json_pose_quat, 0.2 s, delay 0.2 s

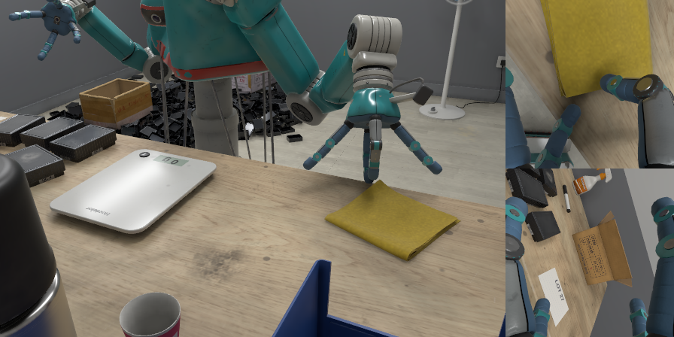R 374 -70 1072, 32 94 -10, 88 -26 38, 126, tips 0 -73 123, 72 0 123, 0 72 123, -72 0 123. L -91 610 932, 25 51 -82, 36 74 57, 30, tips 0 22 123, 95 0 110, 0 -22 123, -95 0 110. Camera 270 1145 1263, -28 -85 -46, -95 32 -3
{"right": {"position": [0.374, -0.070, 1.072], "rotation": [0.273, -0.508, -0.542, -0.611], "gripper": 0.126, "thumb": [0.000, -0.073, 0.123], "index": [0.072, 0.000, 0.123], "middle": [0.000, 0.072, 0.123], "ring": [-0.072, 0.000, 0.123]}, "left": {"position": [-0.091, 0.610, 0.932], "rotation": [0.068, 0.214, 0.930, 0.291], "gripper": 0.030, "thumb": [0.000, 0.022, 0.123], "index": [0.095, 0.000, 0.110], "middle": [0.000, -0.022, 0.123], "ring": [-0.095, 0.000, 0.110]}}

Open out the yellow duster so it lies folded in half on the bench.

{"left": {"position": [-0.093, 0.604, 0.922], "index": [0.096, 0.000, 0.108], "middle": [0.000, -0.021, 0.123], "ring": [-0.096, 0.000, 0.108]}}
